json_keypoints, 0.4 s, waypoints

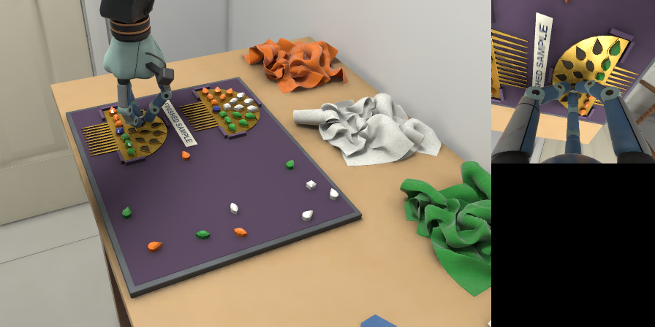R 449 341 837, 0 0 -100, -97 24 0, 9, tips 0 -13 147, 12 6 146, -10 6 147. Base. Camera 278 -388 1335, 36 69 -63, 90 -43 3
{"arm": {"points": [449.4, 341.4, 956.8, 463.3, 337.9, 836.8, 434.9, 345.0, 836.9], "thumb": [0.0, -13.2, 146.6], "index": [11.5, 6.4, 145.9], "middle": [-10.0, 5.7, 146.7]}, "base": [0.0, 0.0, 0.000]}

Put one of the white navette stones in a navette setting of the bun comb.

{"arm": {"points": [448.9, 341.0, 953.2, 462.2, 337.5, 833.1, 435.0, 344.4, 833.2], "index": [11.5, 6.6, 145.9], "middle": [-10.1, 5.8, 146.7]}}
